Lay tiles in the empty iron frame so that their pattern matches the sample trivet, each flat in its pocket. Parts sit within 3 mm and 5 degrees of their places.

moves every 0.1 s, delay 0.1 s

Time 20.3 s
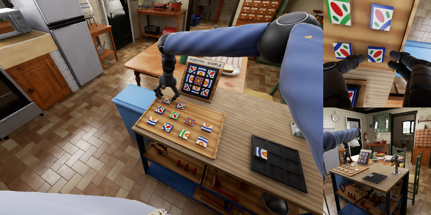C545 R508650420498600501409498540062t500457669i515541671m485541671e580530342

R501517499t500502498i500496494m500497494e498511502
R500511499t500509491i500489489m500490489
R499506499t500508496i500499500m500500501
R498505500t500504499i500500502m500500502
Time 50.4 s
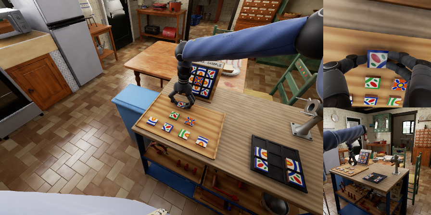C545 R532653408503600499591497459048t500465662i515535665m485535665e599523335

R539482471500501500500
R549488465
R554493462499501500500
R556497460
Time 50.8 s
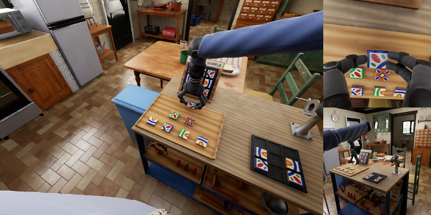C545 R545646399503600500591498458048t500465662i515535664m485535664e616517326

R556499461499501500500e550495464
R555499461e549495461
R555498460499501500500e547496459
R555499460e545498457
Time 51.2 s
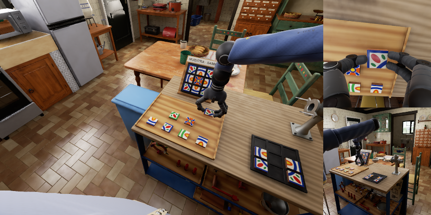C545 R568645382502600500590498457048t500465662i515535664m485535664e638513309

R555499461499501499500e542500456
R555499461t500505497e541501453
R555499461499501500500e539500450
R555502460499501500500e537501448
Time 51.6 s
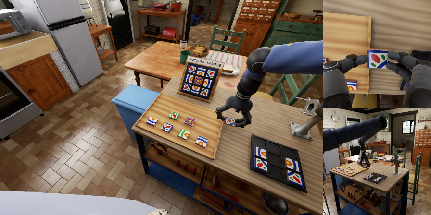C545 R595645363502600500590498456048t500465662i515535664m485535664e657513289

R553506461e533506450
R549509465499501499500e528510456
R541511470e523510462
R529510479e516509473
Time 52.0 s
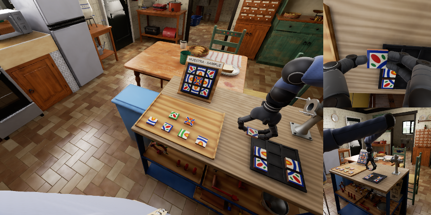C545 R618648347502600499589498455048t500465661i515535664m485535664e671514268

R517508487500501499500e509509485
R507504494e504505494
hold
hold
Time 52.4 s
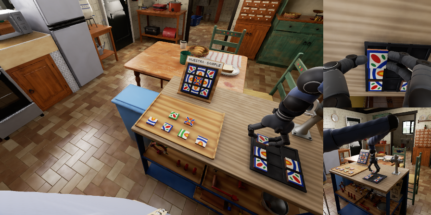C545 R627652340502600499589498454048t500465661i515535664m485535664e676517259

hold
hold
R499499499
R499501500
R499506500
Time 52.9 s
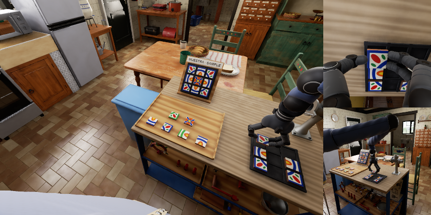C545 R627652340503600499589497454048t500465661i515535664m485535664e676517260

R499510500
R499511500
R499507500t500502499i500498499m500498499
R499500500t500499500i500499500m500499500
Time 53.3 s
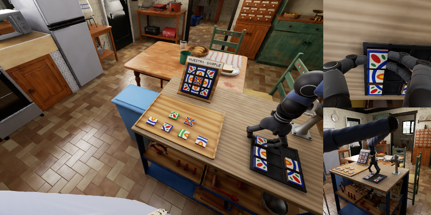C545 R627656340502600499589497454048t500465661i515535664m485535664e676519261

Rt500499502i500501503m500501503
Rt500498505i500502505m500502505
Rt500497507i500504507m500504507
Ri500503505m500503505
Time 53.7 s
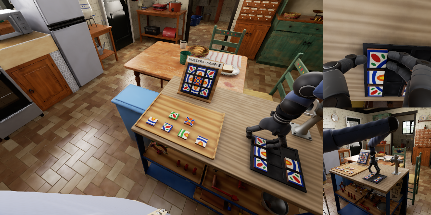C545 R627656340503600499589497454051t500463663i515536667m485536667e676520261

Rt500497503i500504504m500504504
Rt500495502i500504503m500505503
R500499499t500496500i500505503
R499493499m500506503
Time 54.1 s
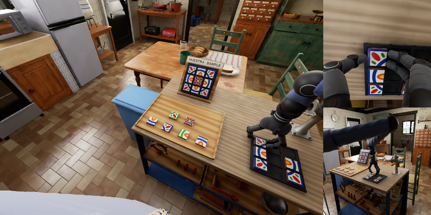C545 R627655341503600499589497454051t500463667i515537671m485537671e676519261

R494486500i500505501
R486480502t500499501i500501498m500500498
R471480504t500498502e491488513
R455483507t500498502i500499498e484488526
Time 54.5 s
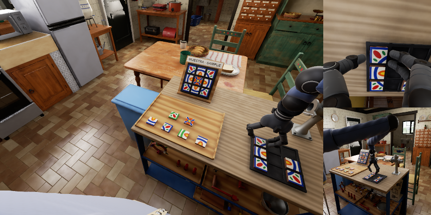C545 R625650341503600499589497454060t500460667i515542673m485542673e675516261

R442487511i500500499m500501499e479491536
R435492513500501500500e475496543
R431496513e471499547
R429498512e467501549
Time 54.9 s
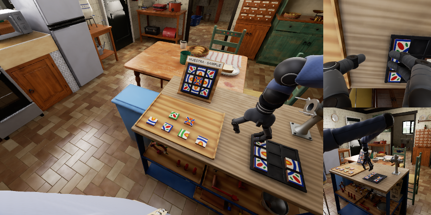C545 R603645345503600499588497453061t500458669i515541671m485541671e666512276

R429499512500501501500e464503548
R429499513e461504548
R430499512e460505545
R429499512500501501500e456504544
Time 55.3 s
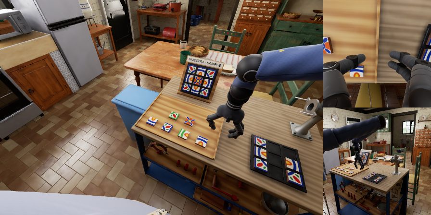C545 R577645350503600499588497452062t500458669i515541671m485542671e650511297

R429499512
R428499513
R429500513500501500500
R429502513e444508537
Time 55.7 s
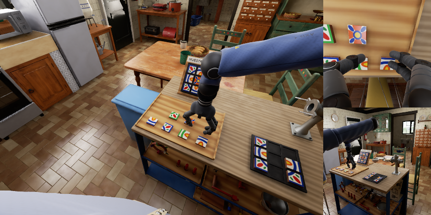C545 R543645357503600498587497451062t500458669i515541671m485542671e629513316

R433502512e448508531
R440503510501501501500e453509525
R454504508
R469503505
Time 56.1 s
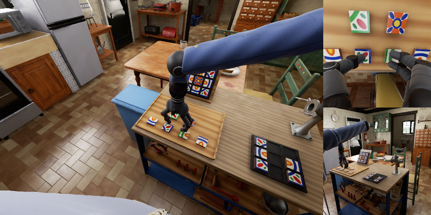C545 R519646361503600498587496450062t500458669i515541671m485542671e606515330

R483502502
hold
hold
hold
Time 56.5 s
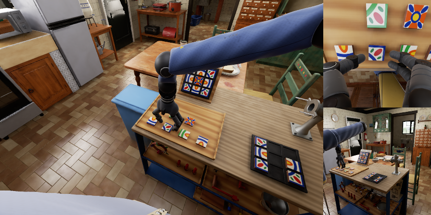C545 R507647364502600498586497449062t500458669i515541671m485542671e598517334

R499509501
R499518502
R499521501
R499517500t500502498i500496494m500496494
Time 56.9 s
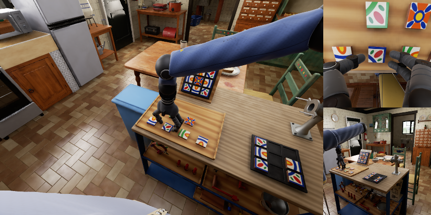C545 R508651364502600499586497449062t500458669i515541671m485542671e598520335

R499511500t500509491i500489489m500489489
R500507499t500507496i500499500m500499500
R500506499t500504499i500500502m500500502
R500505499i500501502m500501502
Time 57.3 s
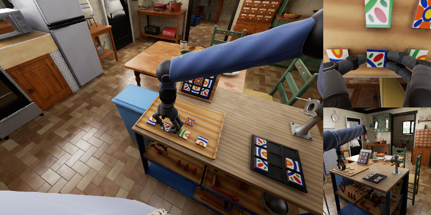C545 R507656365501600499586498450049t500464663i515534664m485535664e598524336

Rt500500501i500498499m500497499
Rt500502500
Rt500504499i500498499m500497499
Rt500505499i500497499m500497499
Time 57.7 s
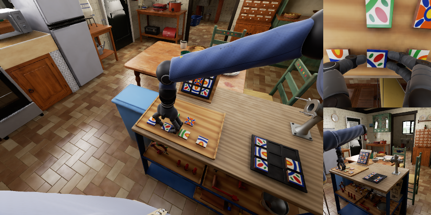C545 R507656365501600499586499450051t500463663i515536666m485536666e599524336

Rt500505499i500497499m500497499
Rt500505499i500497499m500497499
R500502499
R500496499
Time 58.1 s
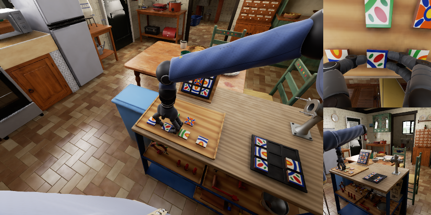C545 R507657365502600499586498450048t500464662i515535665m485535664e598524336

R502488499t500505498i500497498m500497498
R509480497
R518476494
R533478490500499500500
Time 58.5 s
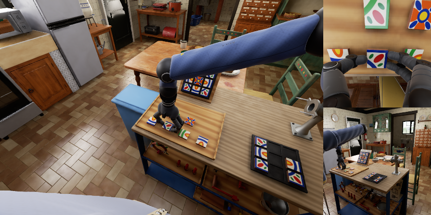C545 R509652364502600499586498449048t500464661i515535664m485535664e600521334

R549482487e545483475
R561488484e553486469
R566493483e557491465
R569497482499499499500
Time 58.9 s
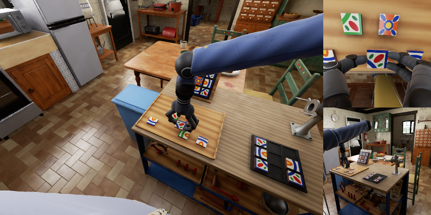C545 R528645359502600499587498450048t500465661i515535664m485535664e618514324

R569498482
R568499482
R568499482e551498453
R567498482500499500500e547497450
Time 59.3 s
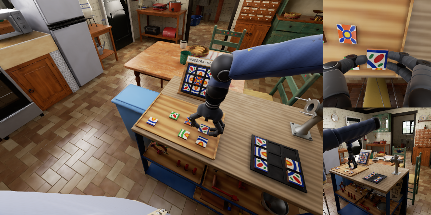C545 R558645351502600499587498451048t500465661i515535664m485535664e642513306

R568498482e546499447
R569498482e541501447
R569499482499500499500
R568498482499499499500
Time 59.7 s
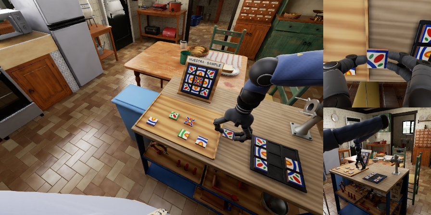C545 R583645344501600499588499452048t500465661i515535664m485535664e661512284

R567498482e531504446
R568498482e528503445
R568499482e524506448
R568502482500499499500e521508450
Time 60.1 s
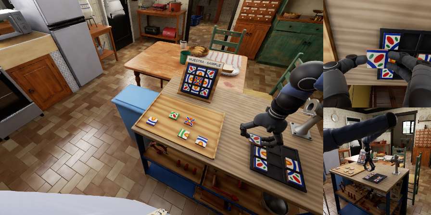C545 R616645336501600499588498453048t500465661i515535664m485535664e674513260

R567506483e518511454
R561509484e515512460
R551510486
R536510490
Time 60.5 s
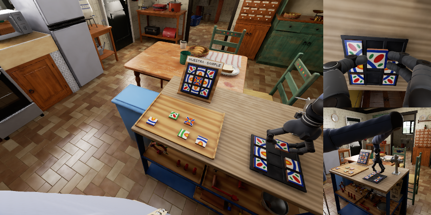C545 R645648328501600499589499454048t500465661i515535664m485535664e682517239

R521508494
R509504498
hold
hold
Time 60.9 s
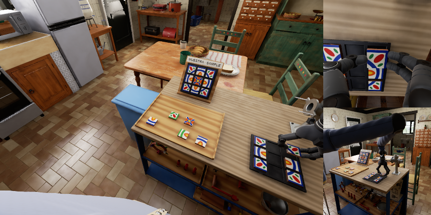C545 R656652325501600499589498454048t500465661i515535664m485535664e684520233

hold
hold
hold
R498498500
R498497501
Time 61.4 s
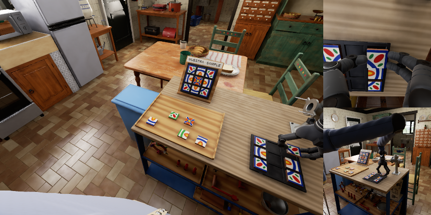C545 R656652325502600499589498454048t500465661i515535664m485535664e684520233

hold
hold
hold
R498504499
R498509499
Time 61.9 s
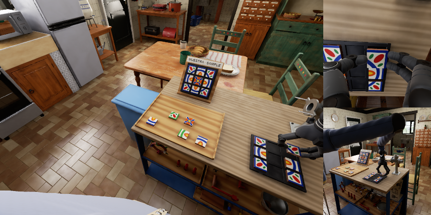C545 R656652326502600499589498454048t500465661i515535664m485535664e684520234

R498511500
R498509500t500504498i500497499e502511502
Rt500501500i500499500m500499500e502510500
R499498499t500499501i500501501m500501501
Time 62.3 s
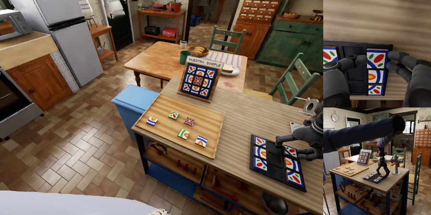C545 R656656326502600499589498454048t500465661i515535664m485535664e685523235

Rt500498503i500502504m500502504
Rt500497506i500502505m500502505
Rt500497507i500503506m500503506
Rt500496506i500503504m500503504
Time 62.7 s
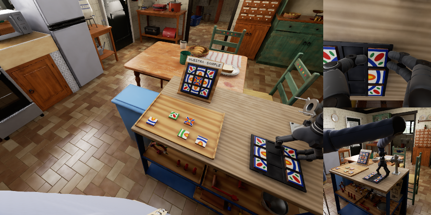C545 R656656326502600499589498454052t500463663i515537666m485537666e685523235

Rt500492505
R499501499t500492502i500503501m500503501
R499495500t500493501m500502501
R497488500500501499500t500494499i500501500m500501500
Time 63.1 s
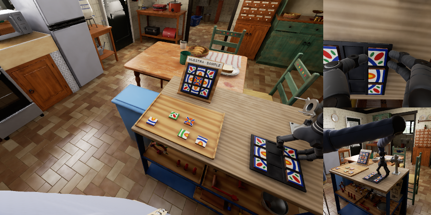C545 R656655326502600499589498454054t500463668i515540671m485540671e685523234

R490482501500504499500t500498500
R479480502500509499500
R464482504500516499500
R449485507499521500500t500500501e492493527
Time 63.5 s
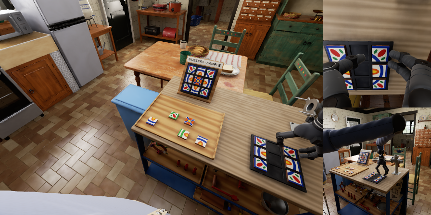C545 R653650326502600499587498450061t500457668i515541671m485541671e684521234

R439490509499526500500e490494535
R433494510500529500500e488497540
R430497510500531501500e486500543
R430498510500531501500e483501546
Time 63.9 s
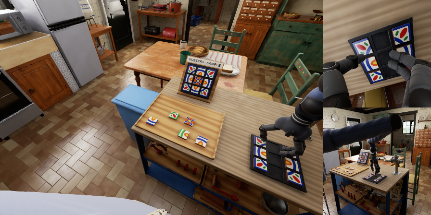C545 R628645330503600498561497421062t500457669i515541671m485541671e680518249

R429500509500531501500e480502548
R429499510500531501500
R429499510500531501500
R430500509500531501500e472507550
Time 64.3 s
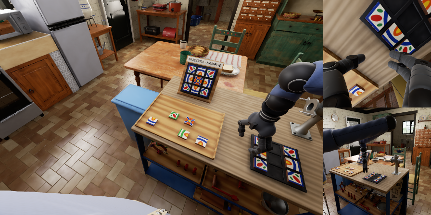C545 R602645334501600497525497403062t500457669i515541671m485541671e671517271

R430501509501531501500e469506549
R431502509501530501500e465508549
R438503508500527501500
R446503507500524501500e466500537
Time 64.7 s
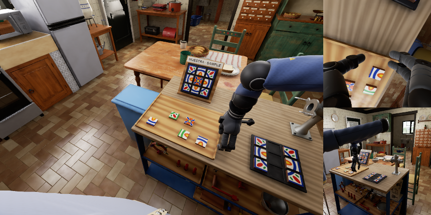C545 R569645338500600498474498403062t500457669i515541671m485541671e656519293

R462503505500517501500e471489525
R476502503501510500500e482492515
R489501501501505501500e494501505
hold
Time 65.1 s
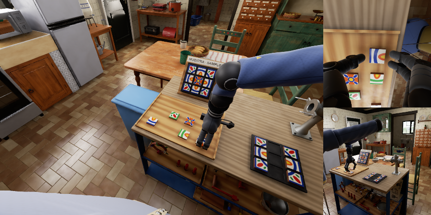C545 R553647341500600498449498414062t500457669i515541671m485541671e644517306

R500499500
hold
R498500500
R498509500
